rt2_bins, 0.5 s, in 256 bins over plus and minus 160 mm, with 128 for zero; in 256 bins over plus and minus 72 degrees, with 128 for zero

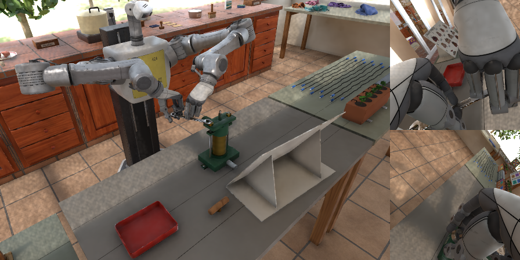R 515 -137 202, 17 2 -98, -10 99 0, 17, tips 16 34 134, 25 67 135, 7 67 135, -11 44 71. L 581 -103 215, -11 -22 -97, -43 89 -16, 0, tips 18 -40 122, 19 -63 124, 7 -48 70, -11 -46 62. Base. Camera 1269 -652 765, -63 53 -57, 65 76 -3

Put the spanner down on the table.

0 124 123 128 128 128 128 212 128 128 128 128 128 128 128 128 128 128 128 128 123 123 129 128 128 129 255 128 126 127 129 130 127 128 128 128 128 128 127 128 128 128
